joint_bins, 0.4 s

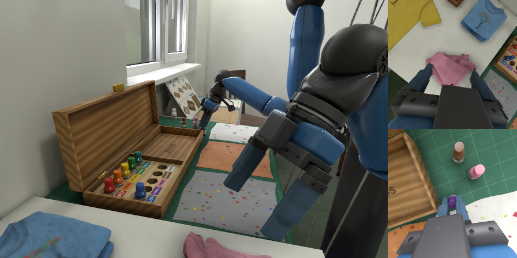R joints 55 -12 123 5 -92 -14, 291 -486 53, 26 -22 -94, -65 -76 0, 19. L joints 9 4 132 5 -104 -7, 501 261 195, 52 0 -85, -1 -100 0, 94. Torso joints 640. Base. Camera 670 500 391, -30 -90 -33, -95 31 4

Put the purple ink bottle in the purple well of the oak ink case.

128 130 135 128 118 129 37 128 128 128 128 128 128 255 128 128 128 128
